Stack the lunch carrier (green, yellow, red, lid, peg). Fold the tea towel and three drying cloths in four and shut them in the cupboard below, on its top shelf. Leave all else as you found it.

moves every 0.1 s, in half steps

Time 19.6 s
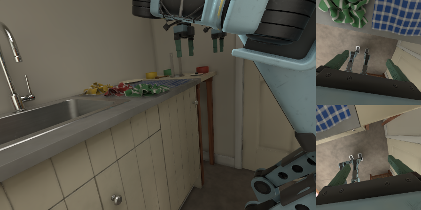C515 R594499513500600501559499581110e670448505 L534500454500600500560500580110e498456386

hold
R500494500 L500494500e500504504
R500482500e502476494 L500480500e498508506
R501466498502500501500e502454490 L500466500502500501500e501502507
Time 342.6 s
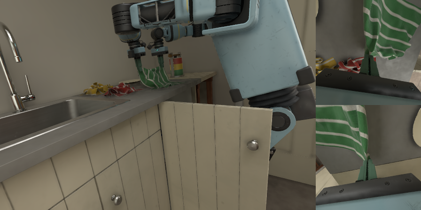C515 R506510545503600504418501557003e578457565 L473512498506600506570500429002e474460418

R512436483496500505500e513468505 L513434479499478497500
R512434481495500502500e512470503 L514434478499480497500
R510434481495500502500e509470499 L512432477500484500500
R509432478497500503500e508466497 L513432475500488500500
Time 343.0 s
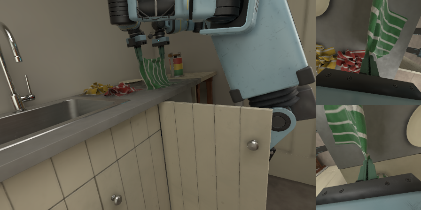C515 R509496541500600501418500557003e580450566 L475497494505600507580500440002e473452413

R511432474497500503500 L513434475
R511430474496500500500 L511430474499498497500
R511430474496500500500 L511430474
R511430474497500501500 L512430472500500500500e504460480
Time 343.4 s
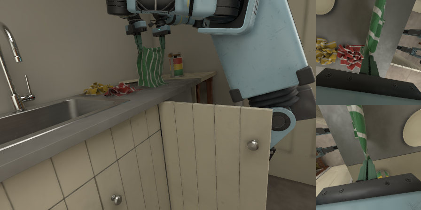C515 R511480536499600498418500557003e581443565 L478482488506600507582499442002e473445409

R511430474497500501500 L512430472
R510434476497500501500 L511434474
R509444480497500501500e507466490 L509444480
R505462487e504472491 L504462486
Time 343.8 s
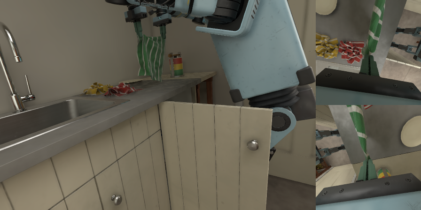C515 R514466530498600496418501557003e581436562 L480468483506600507582499442002e475438406

R503480493e504480495 L501478492e506480492
R501494498 Le504484495
R500496500499500502500
hold
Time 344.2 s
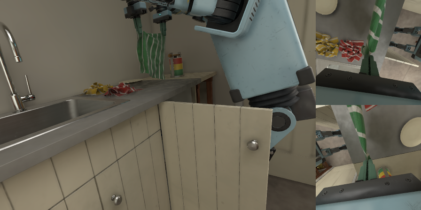C515 R514463529497600496418500557003e582433562 L480465482506600507582499442002e476435405

hold
L500500500
hold
hold
